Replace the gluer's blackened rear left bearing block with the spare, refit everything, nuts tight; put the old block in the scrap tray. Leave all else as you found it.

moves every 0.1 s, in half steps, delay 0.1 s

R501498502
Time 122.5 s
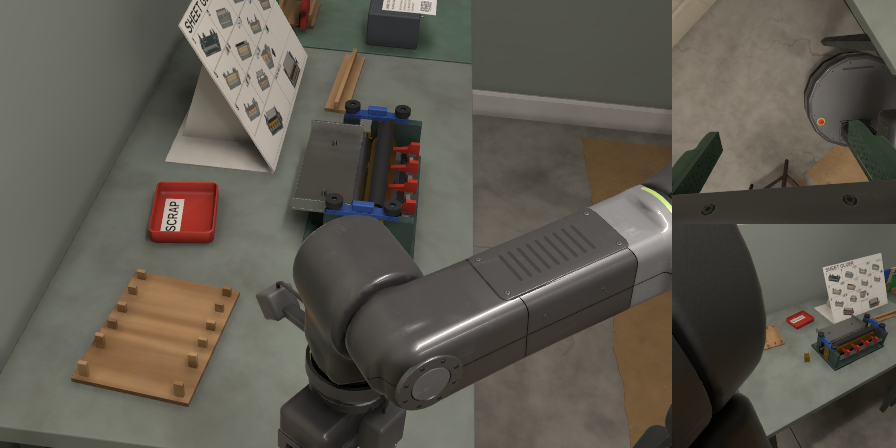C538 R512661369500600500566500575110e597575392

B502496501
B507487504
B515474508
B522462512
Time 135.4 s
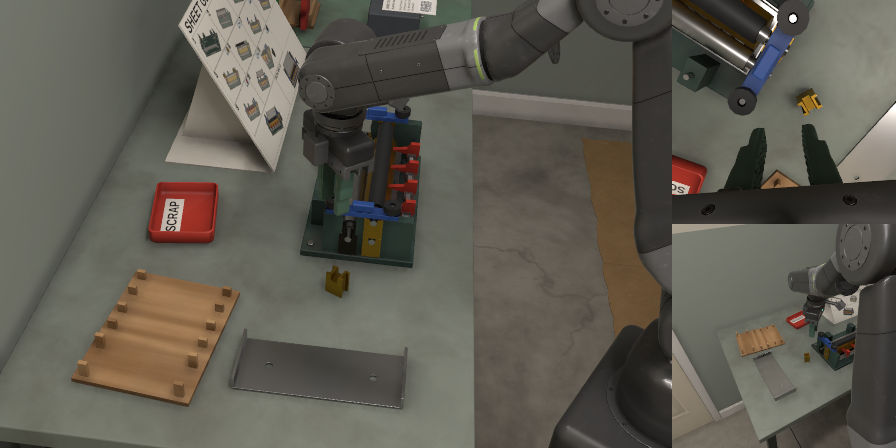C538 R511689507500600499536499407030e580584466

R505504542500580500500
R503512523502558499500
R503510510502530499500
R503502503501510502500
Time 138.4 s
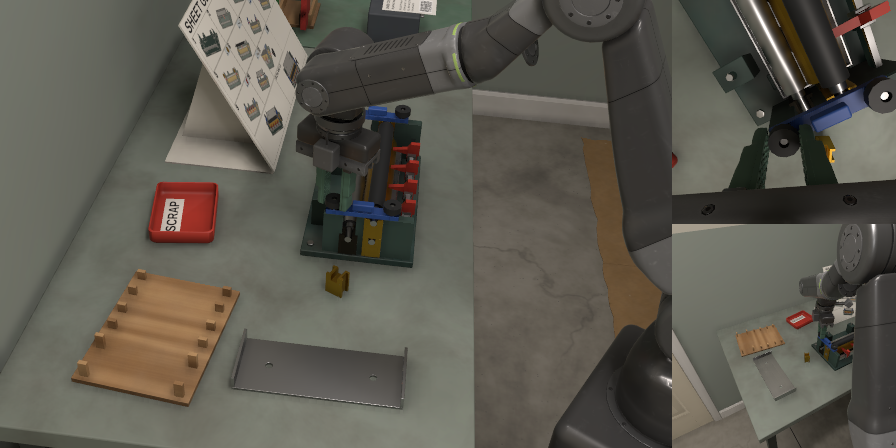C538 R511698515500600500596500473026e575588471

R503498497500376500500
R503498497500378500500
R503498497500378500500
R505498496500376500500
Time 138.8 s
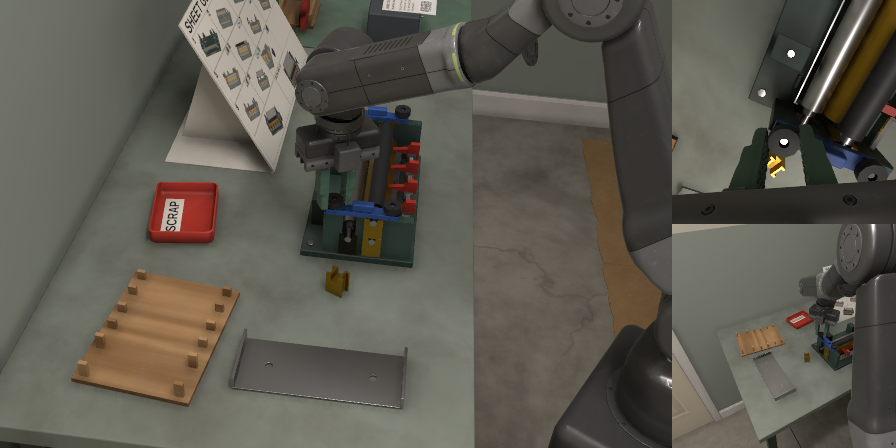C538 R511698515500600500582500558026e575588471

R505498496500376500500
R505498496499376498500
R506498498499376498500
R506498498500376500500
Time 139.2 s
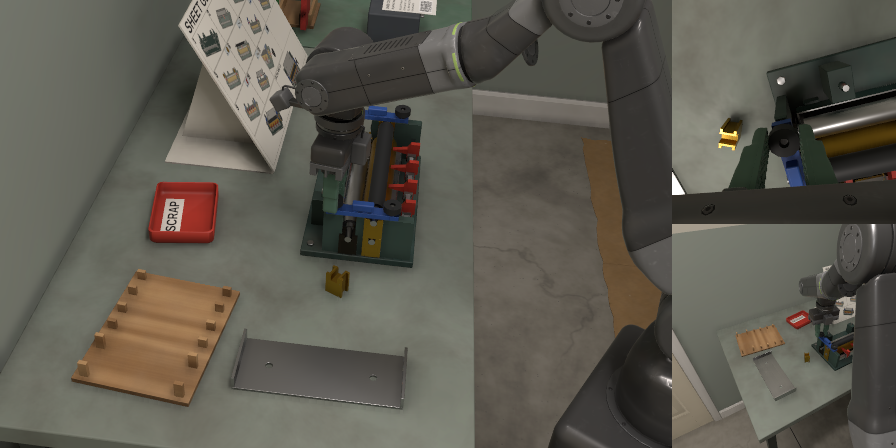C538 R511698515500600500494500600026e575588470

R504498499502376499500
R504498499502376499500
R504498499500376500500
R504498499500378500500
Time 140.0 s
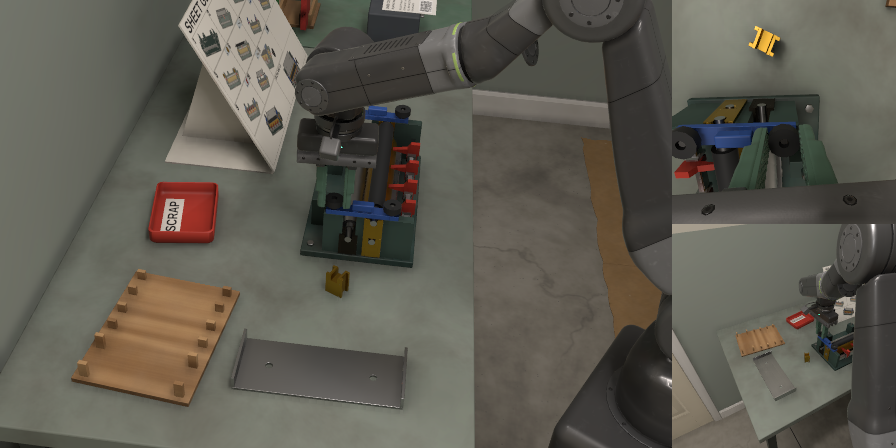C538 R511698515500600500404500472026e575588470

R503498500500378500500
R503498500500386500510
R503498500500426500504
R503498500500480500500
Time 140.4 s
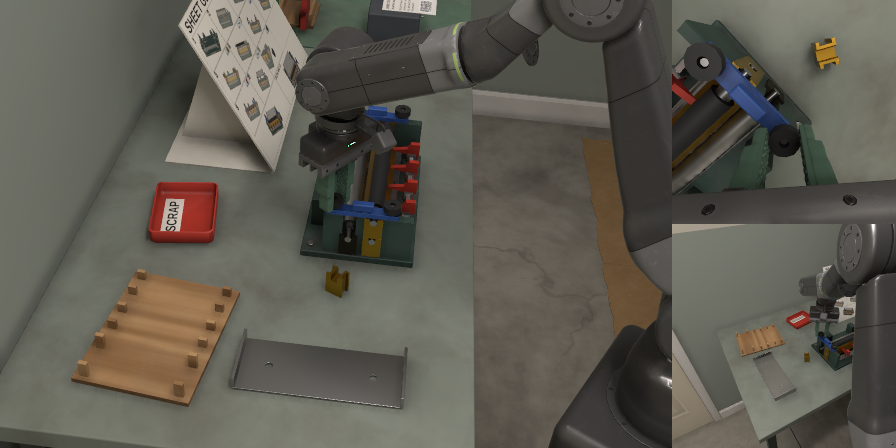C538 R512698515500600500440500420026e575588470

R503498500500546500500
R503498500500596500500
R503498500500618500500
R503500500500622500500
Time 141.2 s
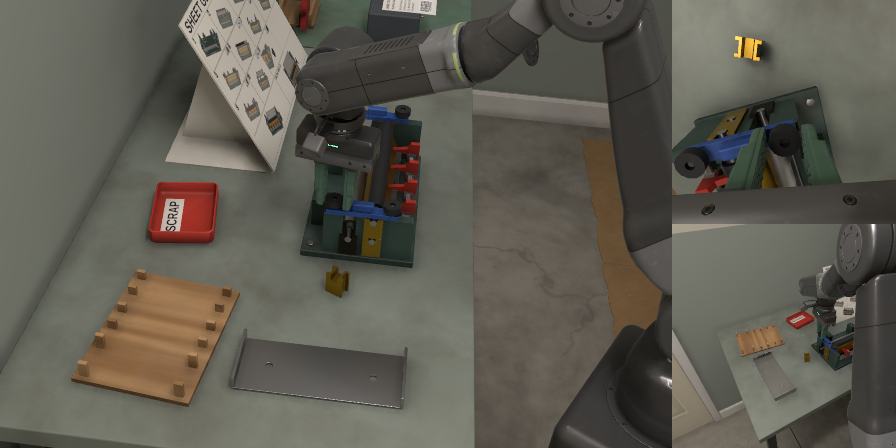C538 R511698515500600500414500550029e575588471

R503498500500622500500
R503498500500622500500
R503500500500622500500
R503500500500622500500
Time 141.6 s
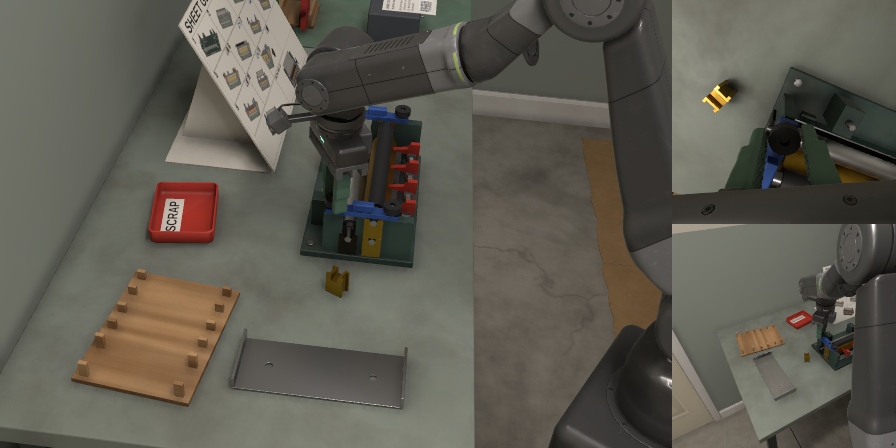C538 R512698515500600500496500600030e575588470

R503498500500622500500
R503498500500622500500
R503498500500622500500
R503500500500622500500
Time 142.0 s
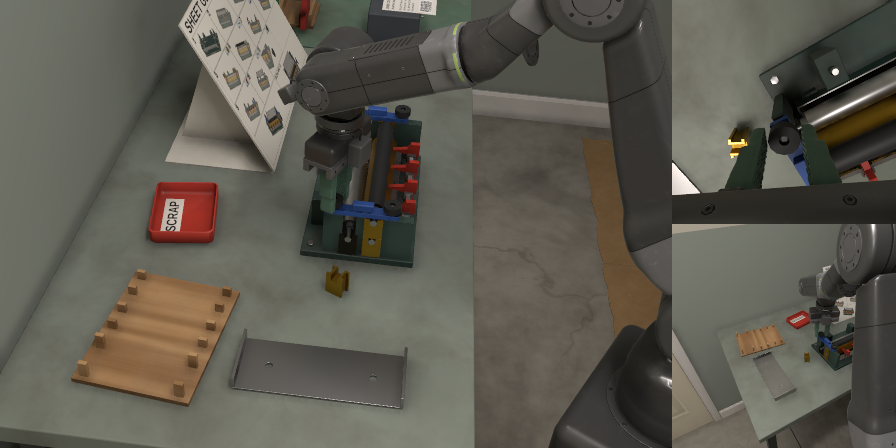C538 R512698515501600500576499565030e575588470

R503498500500622500500
R503498500500622500500
R503498500501622502500
R503500500501622502500
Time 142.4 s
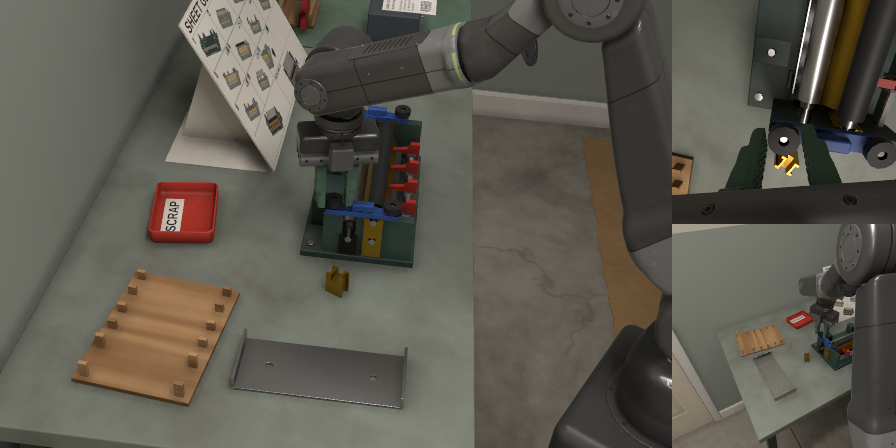C538 R512698515501600500598500481030e575588470

R503498500500622500500
R503500500498622501500
R503500500501622502500
R503498500501622502500
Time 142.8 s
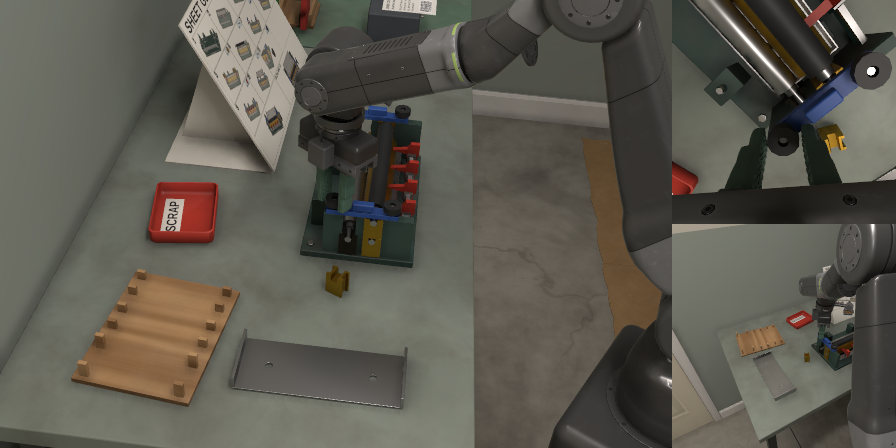C538 R512698515500600500556500417030e575588470

R502498499500622500500
R503498500500614500485
R503500500500572500500
R503498500500528500500
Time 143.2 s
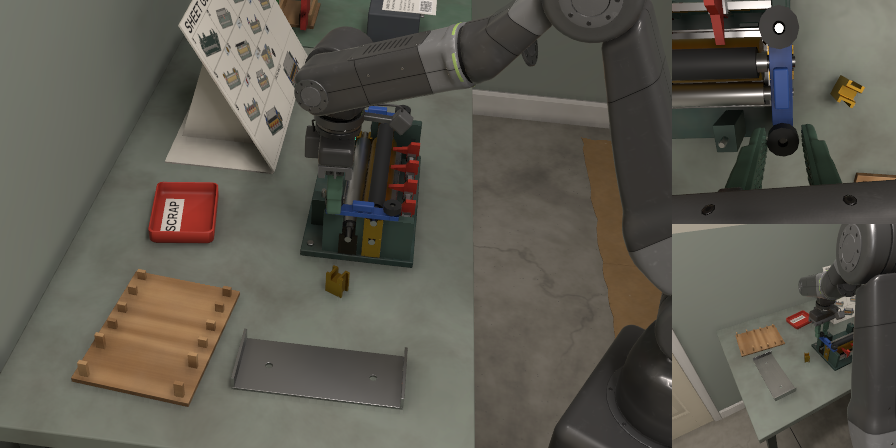C538 R511698515501600500485500401025e575588470

hold
hold
hold
R503498500500450500500
R503498500498400501500
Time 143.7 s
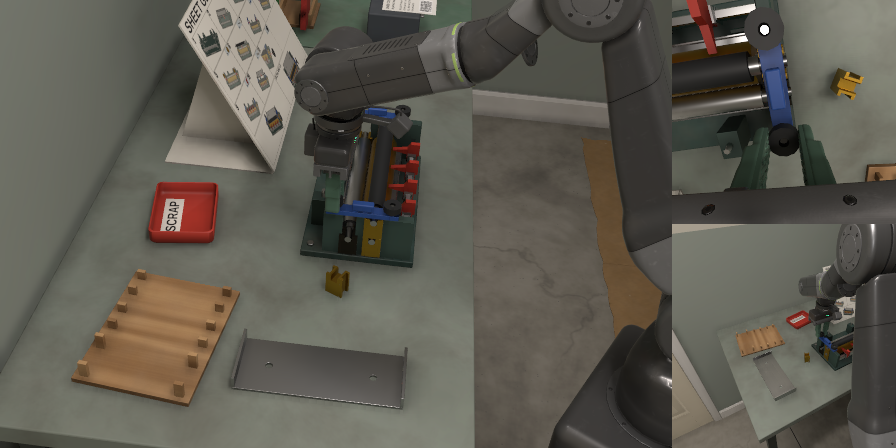C538 R511698515501600500486500401024e575588470

R503498500498378501500
R502498499498378501500
R503498497500378500500
R503498497500378500500
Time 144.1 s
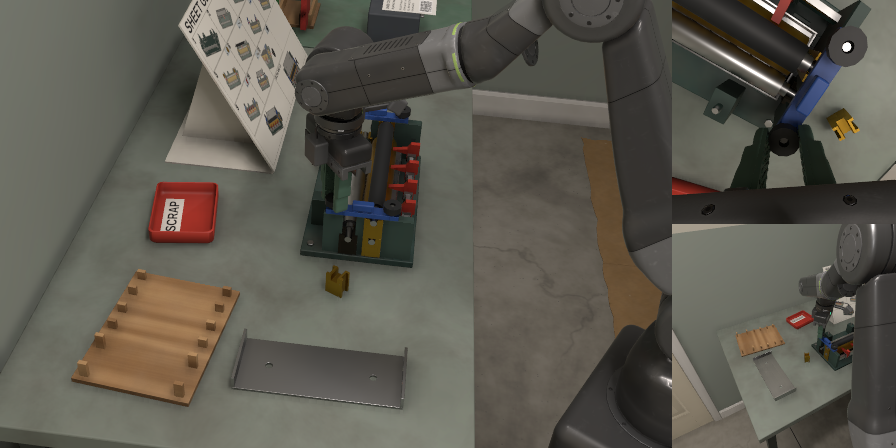C538 R511698515500600500567500426024e575588470

R503498497500378500500
R503498497499378498500
R503498497499378498500
R504498499499378498500
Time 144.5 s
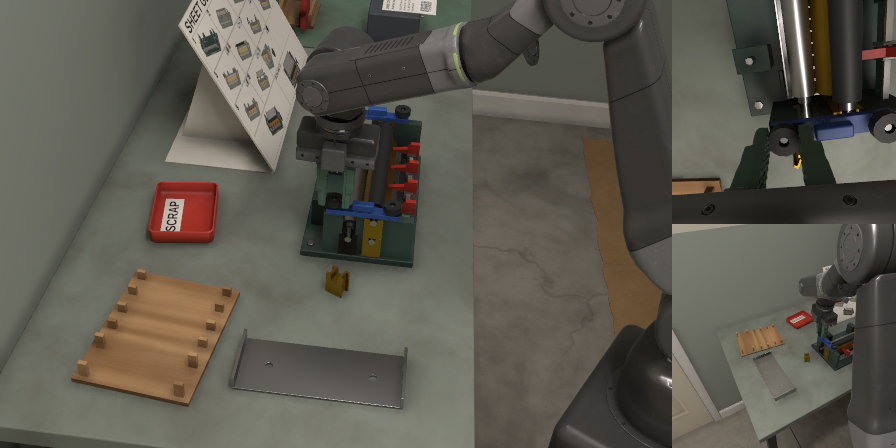C538 R511698515500600500599500517024e575588470

R504498499499378498500
R504498499499378498500
R503498497499378498500
R503498497500378500500
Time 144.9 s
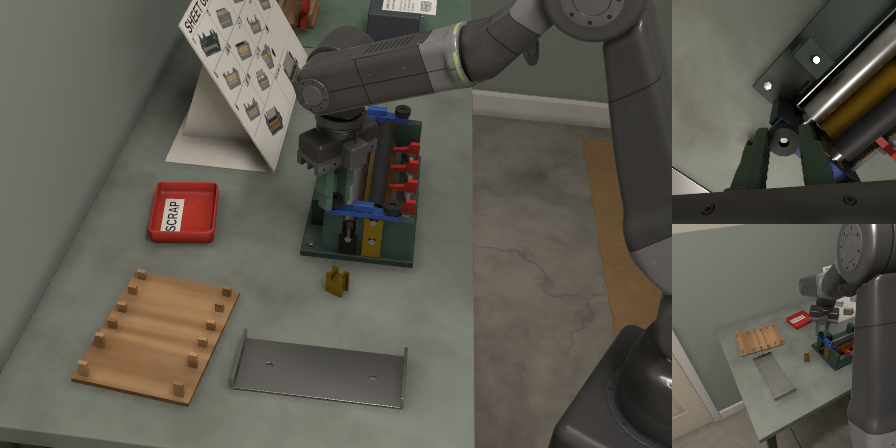C538 R511698515500600500548500588024e575588470

R504498499500378500500
R504498499500378500500
R504498499502376499500
R504498499502376499500
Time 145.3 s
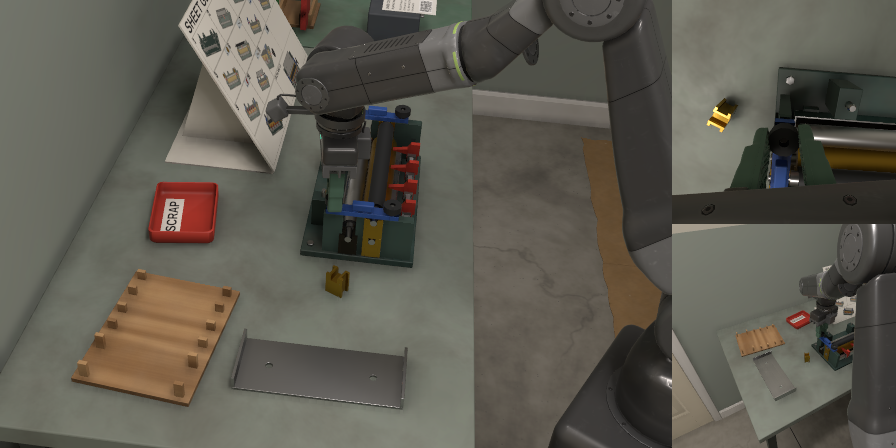C538 R511698515500600500472500596024e575588470

R504498499500378500500
R504498499500378500500
R504498499500378500500
R504498499500378500500
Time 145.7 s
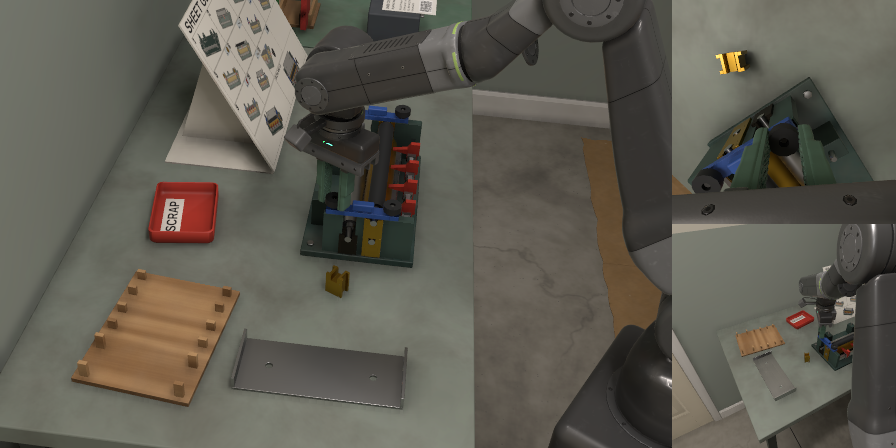C538 R511698515500600500407500538024e575588470

R504498499500378500500
R504498499500378500500
R503498500500378500500
R503498500500386500510
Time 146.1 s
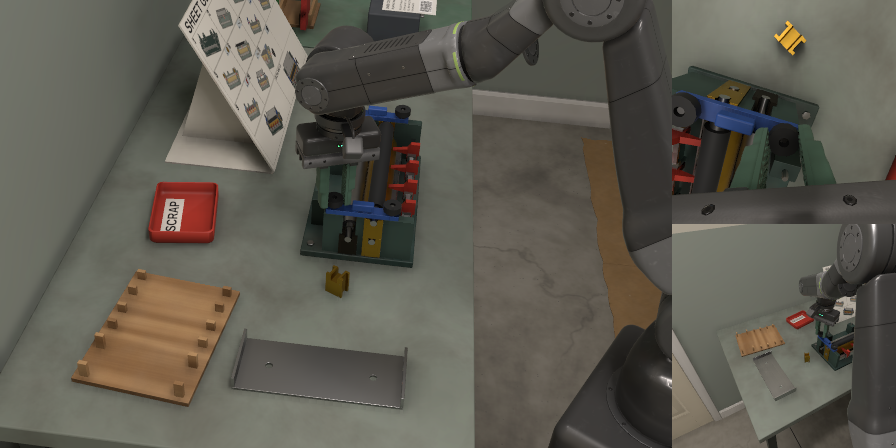C538 R511698515500600500413500451024e575588470

R503498500500428500505
R503498500500472500500
hold
hold
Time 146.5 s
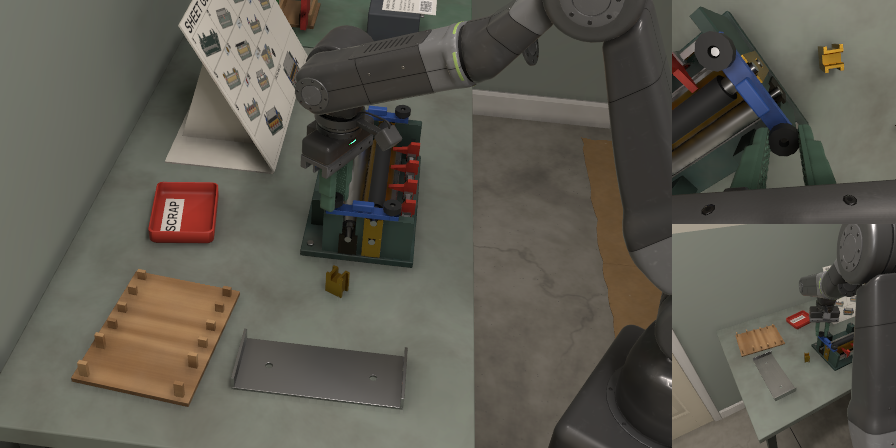C538 R511698515500600500442500419027e575588470

hold
R503500500500510500500
R503500500500550500500
R503498500500594500500
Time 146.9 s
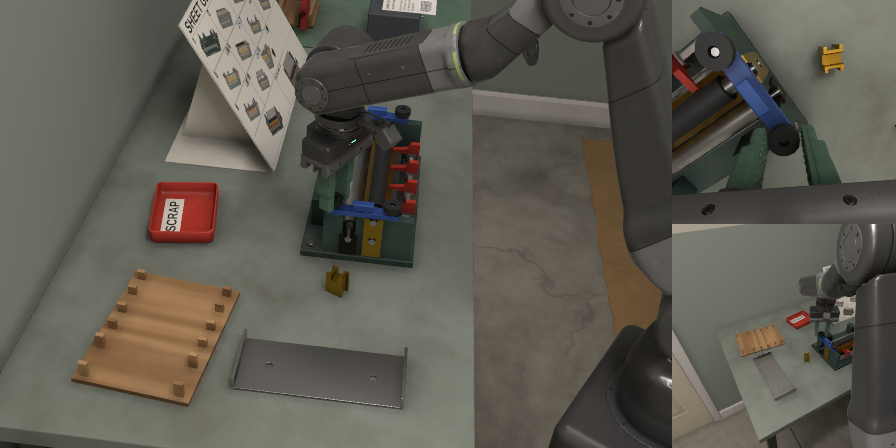C538 R511698515501600500430500428029e575588470

R503498500500618500500
R503498500500622500500
R503500500500622500500
R503498500500622500500
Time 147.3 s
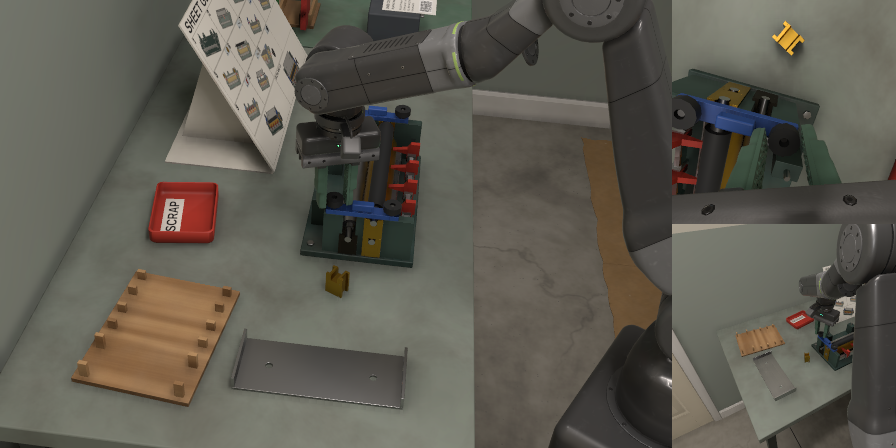C538 R511698515500600500400500508029e575588471

R503498500500622500500
R503498500500622500500
R503500500500622500500
R503500500500622500500
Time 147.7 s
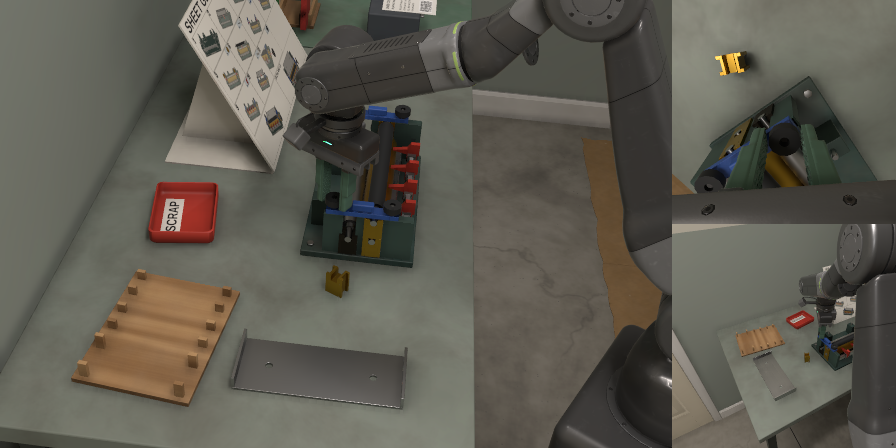C538 R511698515500600500435501576029e575588470

R503498500500622500500
R503498500500622500500
R503498500500622500500
R503500500500622500500
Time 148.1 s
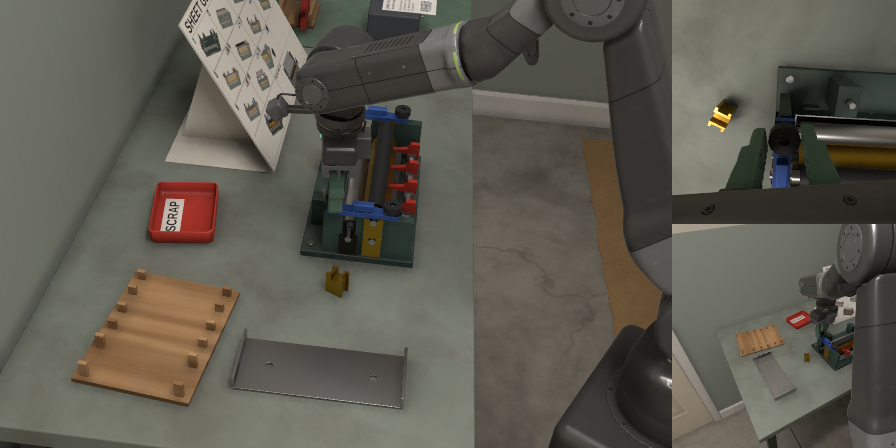C538 R512697515500600500519500598029e575588470

R503500500500622500500
R503498500500622500500
R503498500500622500500
R503498500500622500500
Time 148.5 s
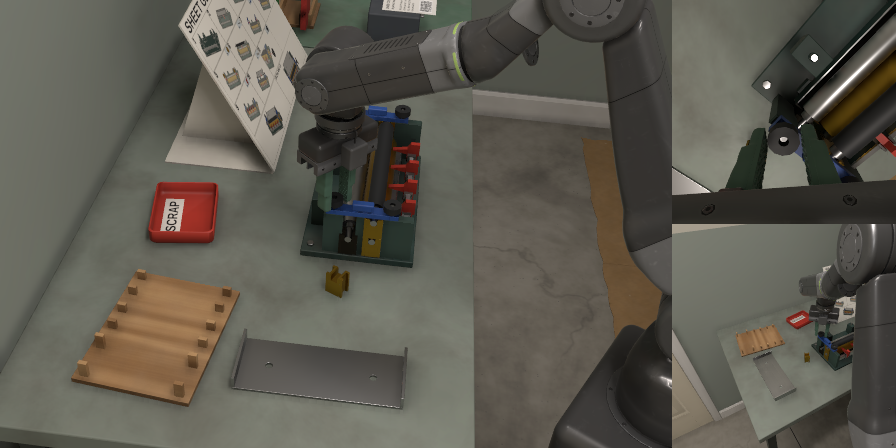C538 R512697515501600500593500537029e575588470

R503500500500622500500
R503498500501622502500
R503498500501622502500
R502498499500622500500
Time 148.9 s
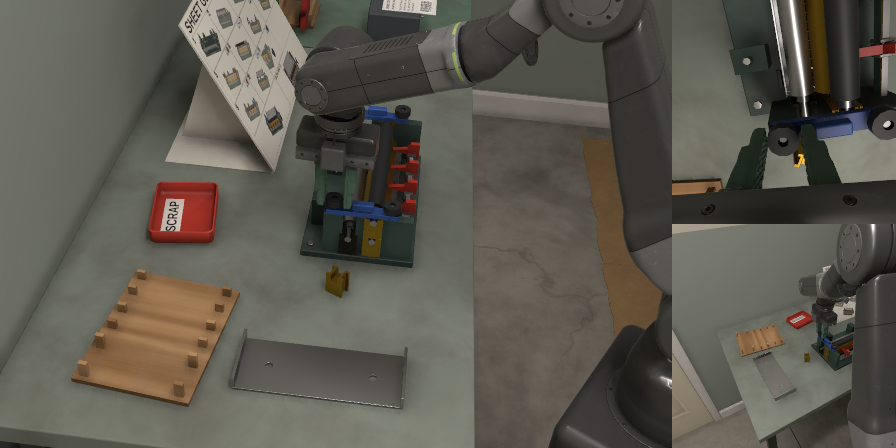C538 R512697515500600500587500450029e575588470

R503500500500622500500
R503500500500622500500
R503498500501622502500
R503498500501614502486
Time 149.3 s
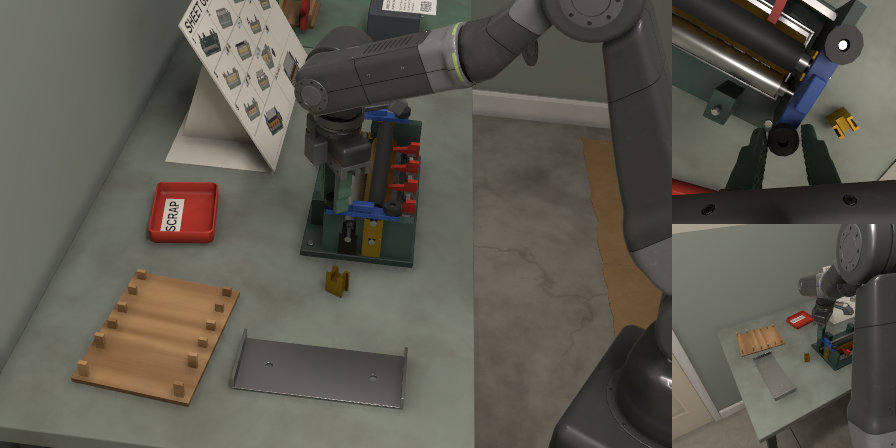C538 R512698515501600500526500403029e575588470

R503498500500572500500
R503500500500528500500
hold
R503498500
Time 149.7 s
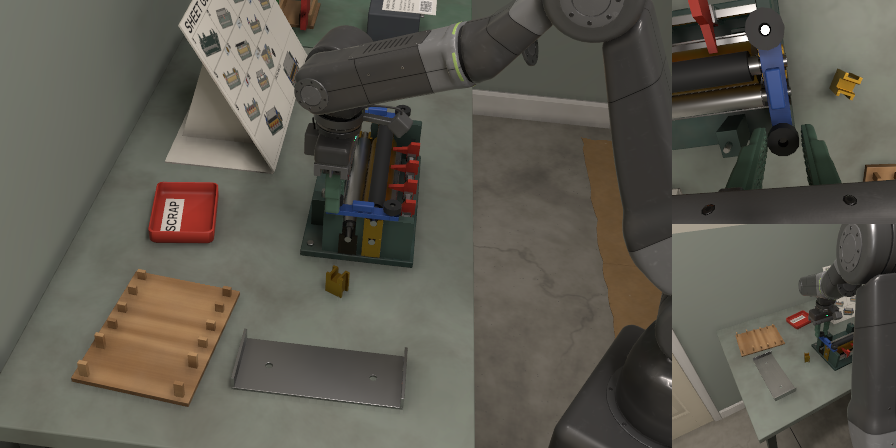C538 R512698515501600500483501402026e575588470

hold
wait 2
R502498499498450501500
R502498499498400501500
R502498499500378500500
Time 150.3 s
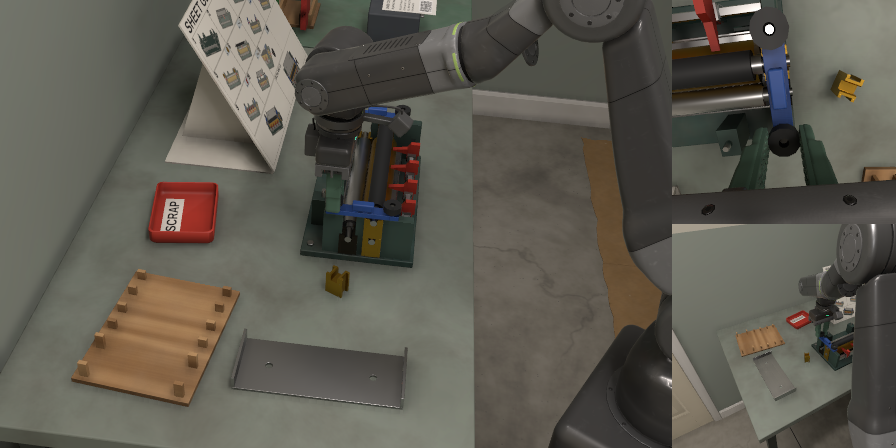C538 R512698515501600500506500400026e575588470

R502498499498378501500
R502498499498378501500
R503498497500378500500
R503498497499378498500
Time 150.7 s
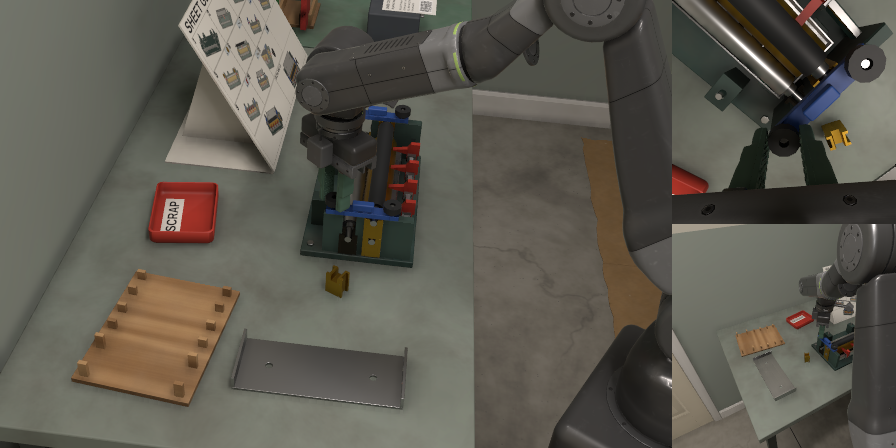C538 R511698515500600500582500442026e575588470

R503498497499376498500
R503498497499376498500
R503498497499378498500
R503498497499378498500
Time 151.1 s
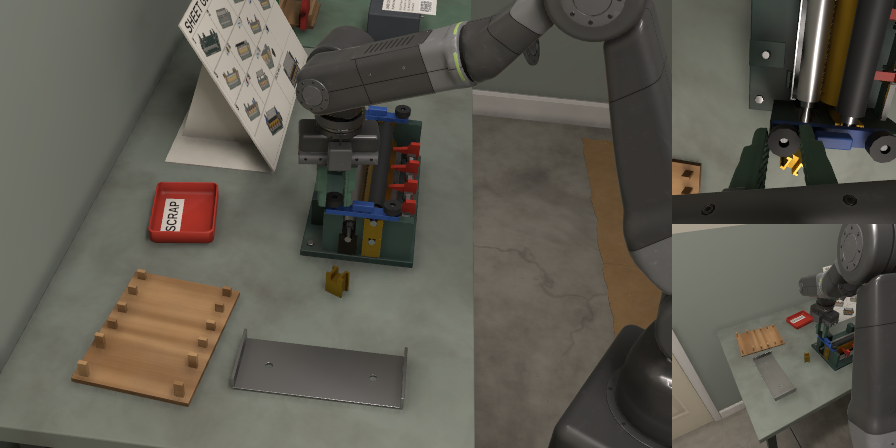C538 R511698515500600500592500539026e575588470

R503498497499378498500
R504498499499378498500
R504498499502378499500
R504498499502378499500
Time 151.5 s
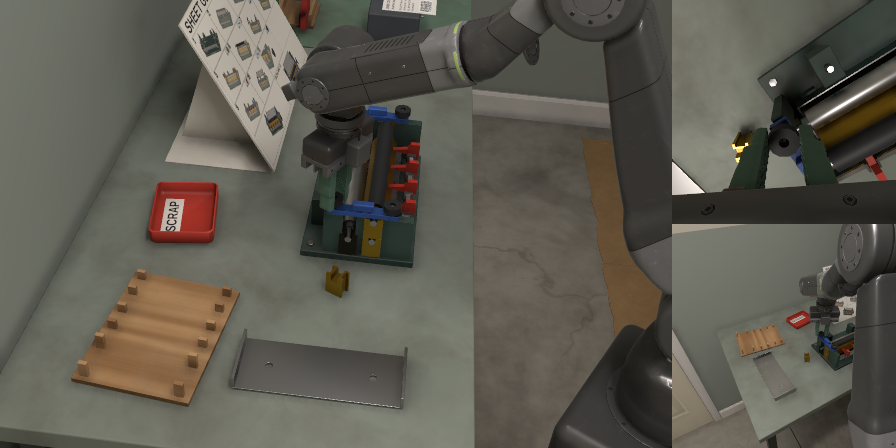C538 R511698515500600500538500593026e575588470

R504498499502378499500
R504498499502378499500
R504498499502378499500
R504498499502376499500
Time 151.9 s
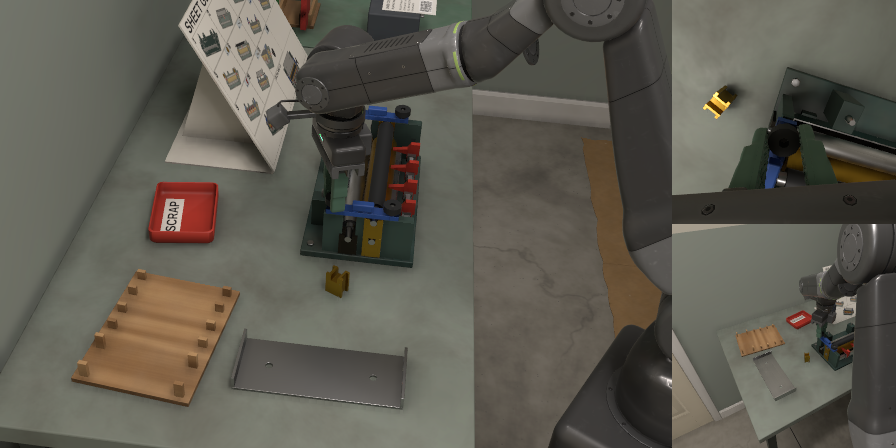C538 R511697515500600500452500587026e575588470

R504498499502376499500
R504498499500378500500
R504498499500378500500
R504498499500378500500
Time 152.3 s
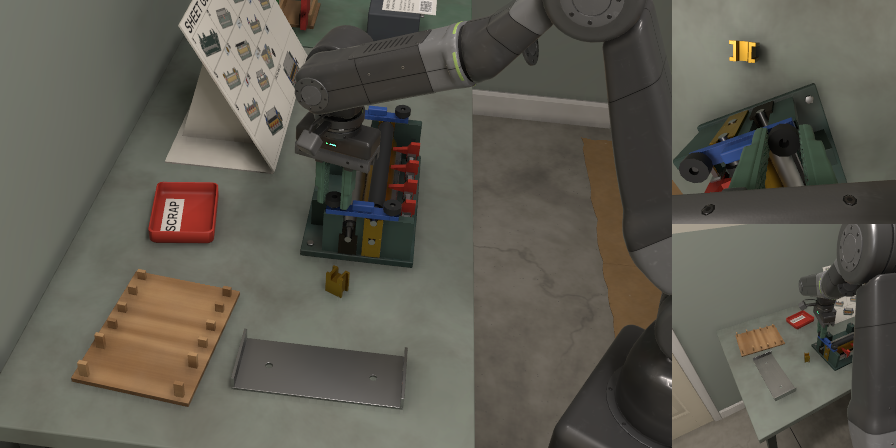C538 R511697515500600500400500505026e575588470

R503498500500378500500
R503498500500378500500
R503498500500386500510
R503498500500428500504
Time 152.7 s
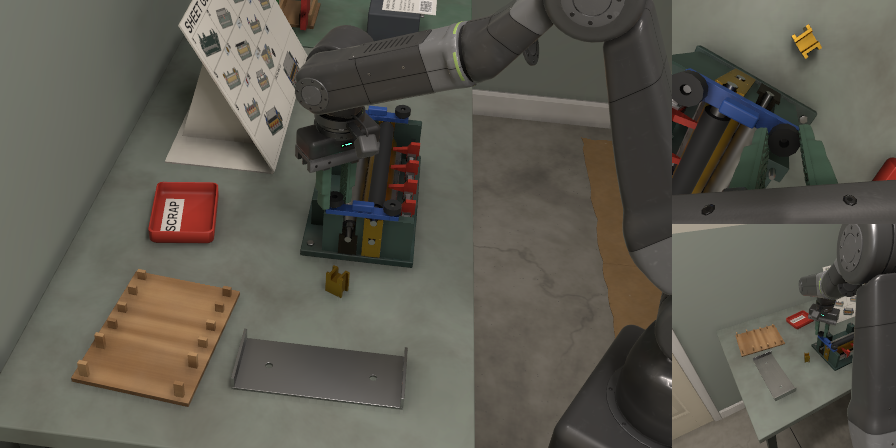C538 R511697515500600500425500434026e575588470

R503498500500480500500
R503498500500544500500
R503498500500596500500
R503498500500618500500
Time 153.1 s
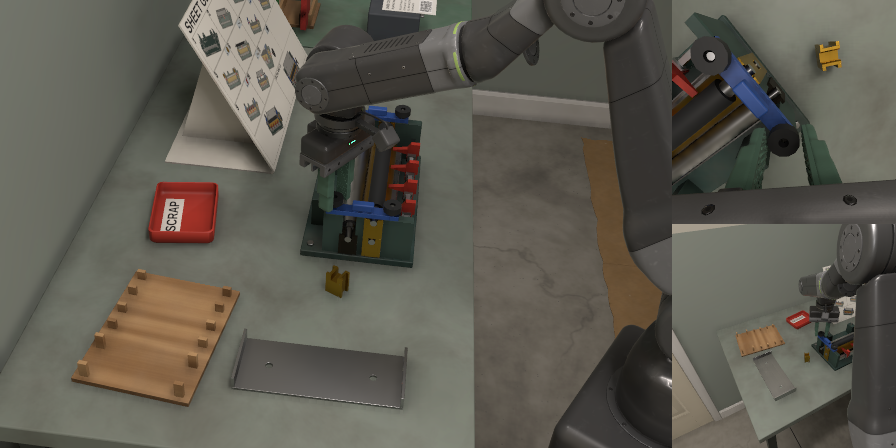C538 R511697515500600500424500435030e575588470

R503498500500622500500
R503500500500622500500
R503500500500622500500
R503498500500622500500
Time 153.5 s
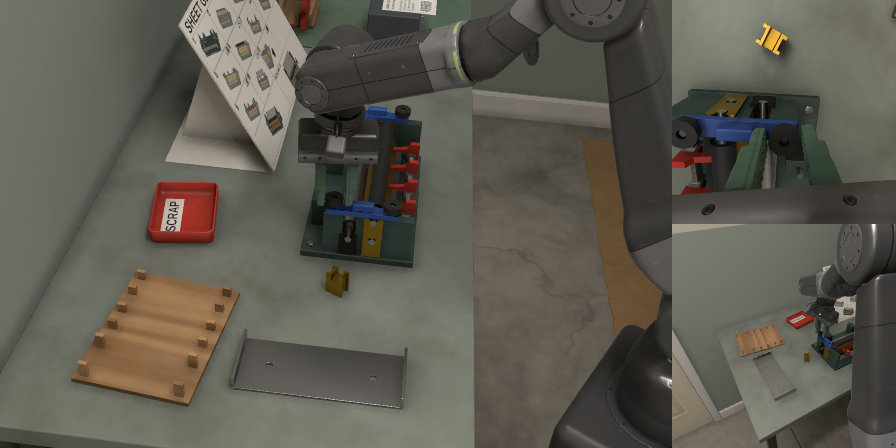C538 R511697515501600500402501519030e575588470

R503498500500622500500
R503498500500622500500
R503500500500622500500
R503500500500622500500
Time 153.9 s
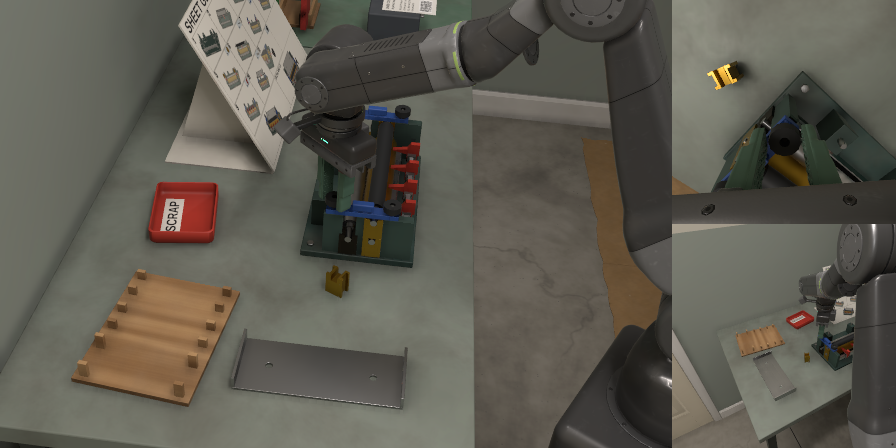C538 R511697515500600500453500588030e575588470

R503498500500614500485
R503498500500572500500
R503498500500528500500
hold
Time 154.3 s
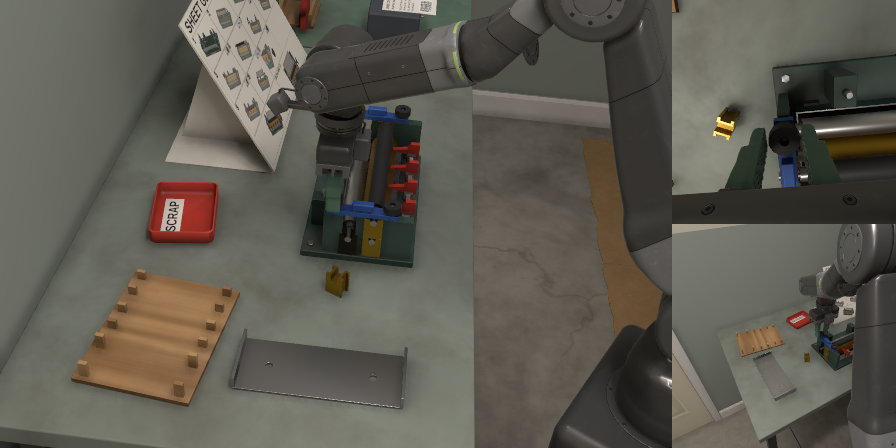C538 R511697515501600500517500599025e575588470

hold
hold
R503498500500450500500
R503498500500400500500
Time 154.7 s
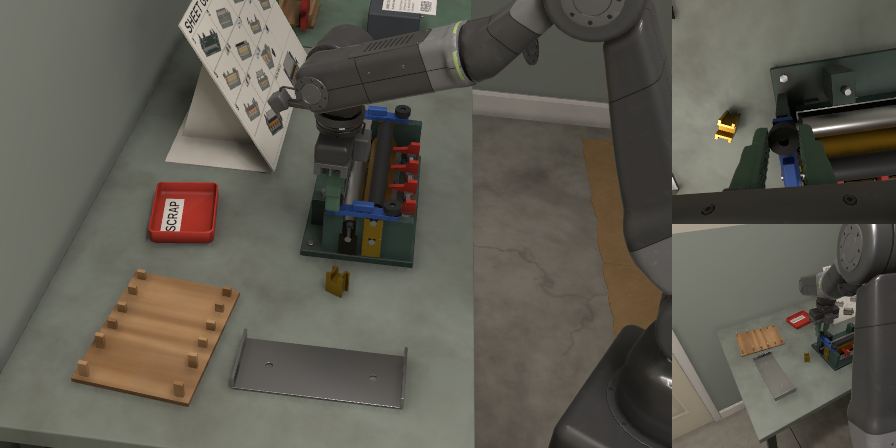C538 R511697515501600500504500600025e575588470

R502496499500378500500
R502496499500378500500
R503494497500378500500
R503494497500378500500
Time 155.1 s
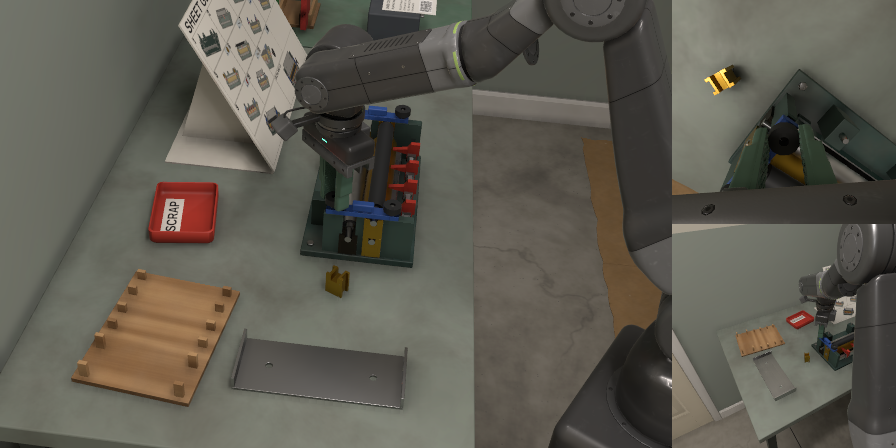C538 R511697515500600500425500566025e575588470

R503494497500378500500
R503492497500378500500
R504492499500378500500
R503496500499378498500
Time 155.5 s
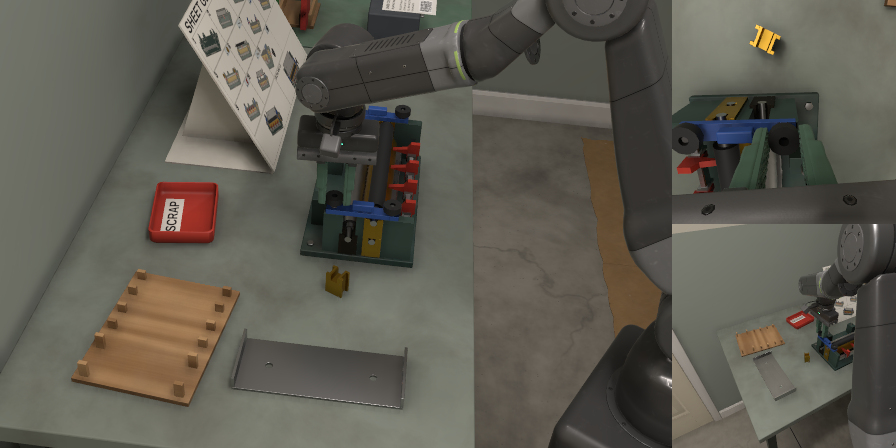C538 R512696515500600501402500483025e576587470

R503500500499378498500
R503500500500386500500
R504500499498428501500
R503498500498472501500
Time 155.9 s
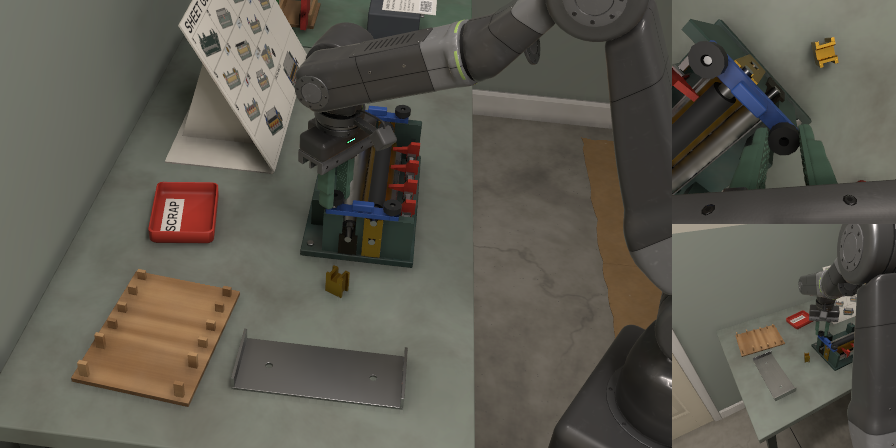C538 R511696515500600500441500419025e575587470

hold
hold
R502478499500506500500
R500460497500518500500
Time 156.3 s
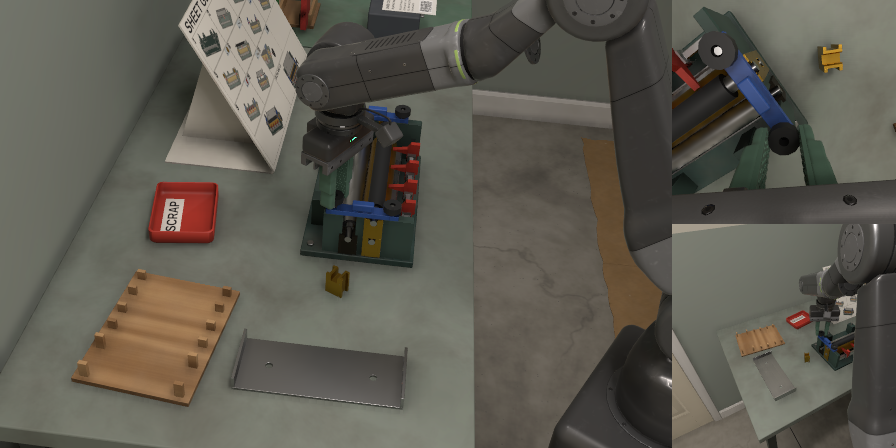C538 R511695515500600500441500420025e576587470

R492460491500552500500
R482474484500588500500
R467492475500608500500
R457510465500612500500
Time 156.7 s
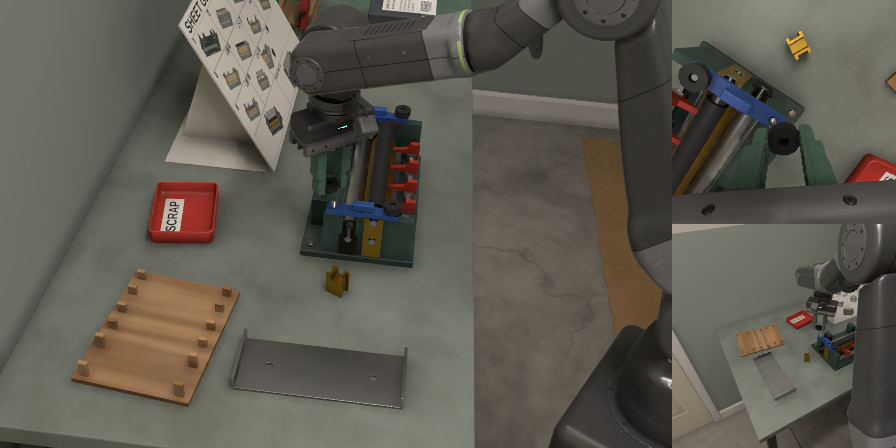C538 R507689512500600500407500463025e576586468

R449524462500614500500
R450532460500614500500
R454540465500614500500
R463548470500614503500
